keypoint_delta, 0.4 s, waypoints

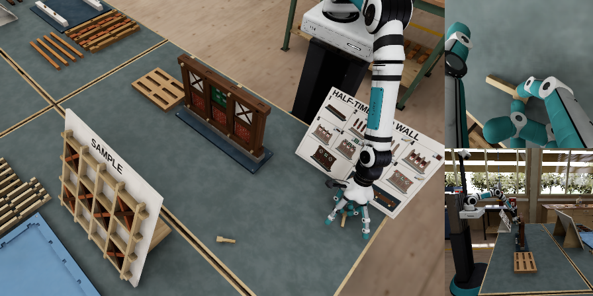R 426 988 439, -12 95 -30, 84 26 47, 69, tips 0 -94 145, 11 -5 144, -13 -16 94, -9 9 145, -103 -34 136. Base. Camera 1007, -1 81 59, 100 1 0

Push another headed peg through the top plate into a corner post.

R477429523511505510488496494t500500500i491506494m500500500r507493494l500500500 B500500500
